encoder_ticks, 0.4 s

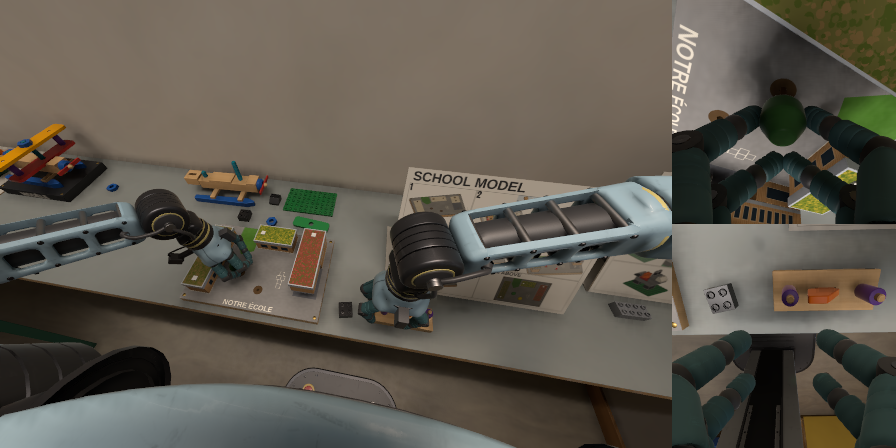R joints 100 31 -105 136 -91 77 13, 276 -60 133, 0 0 -100, 0 -100 0, 45, tips 18 -30 131, 19 31 131, -19 30 131, -19 -31 131. L joints 102 92 -126 131 -99 57 68, 354 287 63, 14 -26 -96, 87 50 -1, 24, tips 19 19 131, 19 -21 131, -19 -7 127, -19 6 127. Torso joints 657. Base. Camera 125 14 589, 59 10 -80, 17 -98 0
3187,2405,854,3594,1015,2926,2200,45,18,-30,131,19,31,131,-19,30,131,-19,-31,131,3211,3097,620,3534,922,2697,2820,24,19,19,131,19,-21,131,-19,-7,127,-19,6,127,657,0,0,2048

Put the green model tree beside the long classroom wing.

3187,2405,854,3594,1015,2926,2200,45,18,-31,131,19,30,131,-19,30,131,-19,-30,131,3203,3091,615,3528,914,2685,2821,9,19,8,128,19,-4,125,-19,-3,126,-19,3,126,658,0,0,2048
